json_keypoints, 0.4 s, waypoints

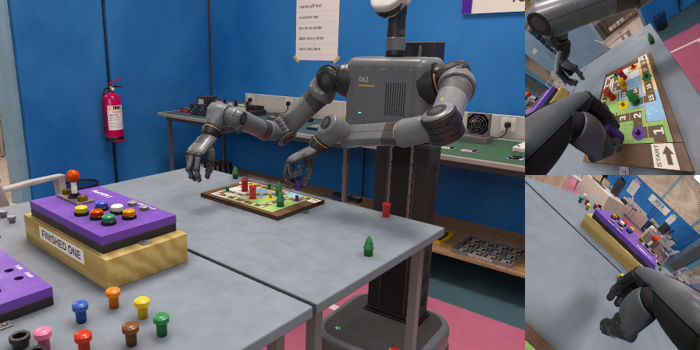R 550 -413 107, 2 -1 -100, 100 6 1, 31, tips 17 23 124, 26 71 124, 6 71 125, -13 40 66. L 356 -163 85, 2 -2 -100, -42 91 -2, 14, tips 16 -31 124, 25 -63 125, 6 -61 124, -13 -42 57. Base. Camera 1618 742 511, -74 -62 -25, -64 77 0
{"right": {"points": [548.5, -411.2, 227.4, 524.8, -414.4, 107.1, 576.0, -411.2, 107.8], "thumb": [16.7, 22.7, 123.6], "index": [25.7, 70.5, 124.4], "middle": [5.6, 70.5, 124.6], "ring": [-13.1, 40.5, 66.5]}, "left": {"points": [353.3, -161.3, 204.7, 348.5, -147.9, 84.4, 362.7, -179.0, 85.2], "thumb": [16.4, -31.3, 123.5], "index": [24.9, -62.7, 125.1], "middle": [5.6, -61.2, 124.3], "ring": [-13.5, -42.1, 57.3]}, "base": [0.0, 0.0, 0.000]}

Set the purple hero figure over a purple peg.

{"right": {"points": [653.0, -419.5, 224.2, 629.0, -417.5, 103.8, 680.1, -423.5, 104.5], "thumb": [16.8, 22.5, 123.6], "index": [25.6, 71.1, 125.1], "middle": [5.6, 70.0, 124.6], "ring": [-13.3, 40.4, 66.2]}, "left": {"points": [334.2, -180.9, 189.6, 332.1, -174.2, 69.4, 339.2, -193.0, 69.9], "thumb": [18.4, -42.8, 120.5], "index": [23.9, -55.7, 123.1], "middle": [5.6, -57.3, 123.4], "ring": [-13.4, -42.6, 56.7]}, "base": [0.1, 0.0, 0.000]}
